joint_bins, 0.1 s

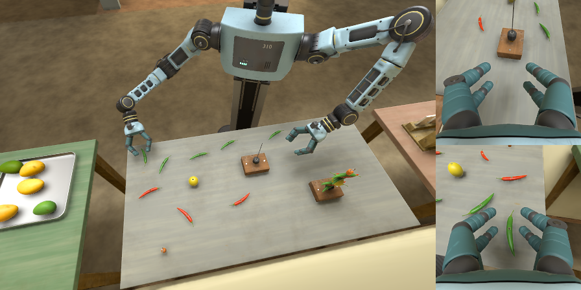R joints -6 44 19 87 90 -61 30, 517 -436 912, 69 45 -56, 54 -84 -1, 38, tips 19 -27 131, 19 27 131, -19 27 131, -19 -27 131. L joints -23 135 -23 132 -123 -27 -66, 384 228 975, 38 -66 -64, -86 -50 0, 55, tips 19 35 131, 19 -36 131, -19 -36 131, -19 35 131. Torso joints 734. Base. Camera 889 -2 1719, -51 -11 -86, -21 98 0

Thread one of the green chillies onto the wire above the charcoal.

128 128 128 128 128 128 128 87 128 128 128 128 128 128 128 128 128 128 128 128 128 128 128 128 128 128 128 126 128 128 128 128 128 128 128 128 128 128 128 128 128 128 128 128
